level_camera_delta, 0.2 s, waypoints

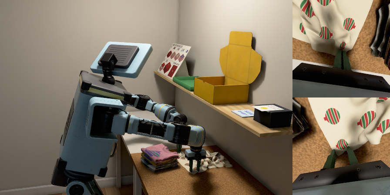R 292 816 1474, -1 100 0, 97 1 25, 34. L 229 809 1719, 0 100 -1, -97 0 -24, 3. Base. Camera 1636, 0 25 97, 100 -1 0

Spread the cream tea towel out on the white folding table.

R500507500500501499500 L500501500500499500503 B500500500
